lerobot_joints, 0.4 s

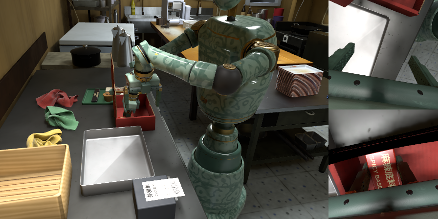R joints 68 9 -73 74 82 -105 102, 541 -18 27, 21 -3 -98, -14 -99 0, 49. L joints 95 34 -83 90 129 -110 -3, 515 159 194, -1 -14 -99, -100 6 0, 110. Torso joints 337. Base. Camera 788 1012 637, -35 -82 -46, -93 37 4
{"right_j1.pos": 67.5, "right_j2.pos": 9.0, "right_j3.pos": -73.4, "right_j4.pos": 74.4, "right_j5.pos": 81.5, "right_j6.pos": -105.4, "right_j7.pos": 102.0, "right_grip.pos": 45, "left_j1.pos": 94.7, "left_j2.pos": 34.3, "left_j3.pos": -82.9, "left_j4.pos": 89.7, "left_j5.pos": 128.7, "left_j6.pos": -109.9, "left_j7.pos": -2.5, "left_grip.pos": 100, "t1.pos": 336.6, "forward.pos": 0.0, "left.pos": 0.0, "turn_left.pos": 0.0}

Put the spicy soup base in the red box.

{"right_j1.pos": 67.3, "right_j2.pos": 9.1, "right_j3.pos": -73.5, "right_j4.pos": 74.4, "right_j5.pos": 81.1, "right_j6.pos": -105.2, "right_j7.pos": 101.9, "right_grip.pos": 58, "left_j1.pos": 94.7, "left_j2.pos": 34.3, "left_j3.pos": -82.9, "left_j4.pos": 89.7, "left_j5.pos": 128.7, "left_j6.pos": -109.8, "left_j7.pos": -2.5, "left_grip.pos": 100, "t1.pos": 336.6, "forward.pos": 0.1, "left.pos": 0.0, "turn_left.pos": 0.0}
